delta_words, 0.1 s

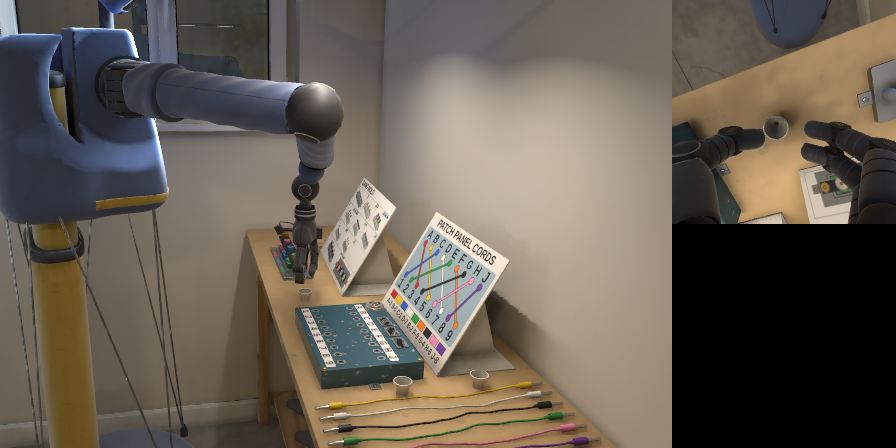R -77 643 1707, 0 100 0, 17 0 99, 44, tips 0 -34 158, 15 33 160, -15 32 160. Base. Camera 1566, 1 27 96, 100 -2 0

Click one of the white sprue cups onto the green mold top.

R right 3 down 12 near 11 tipaway 0 close 1t500500500i500500500m500500500
